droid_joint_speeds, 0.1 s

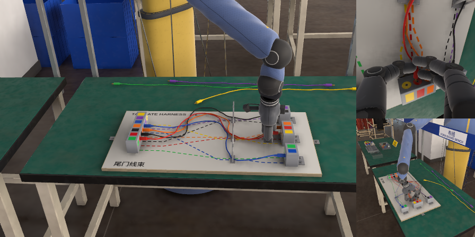R joints 73 28 -108 44 -67 27 -20, 870 -333 40, -21 29 -93, -58 73 36, 0, tips 0 -10 160, 15 2 161, -15 15 159. Torso joints 941. Base. Camera 1668 -1315 882, -68 51 -52, 62 78 -6

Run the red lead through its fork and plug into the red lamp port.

[-0.01, 0.19, 0.07, 0.26, 0.03, -0.11, 0.04, 1.00, 0.000, 0.000, 0.000, 0.000, 0.000, 0.000, 0.000, 0.000, 0.000, 0.000, 0.002, 0.001, 0.01]
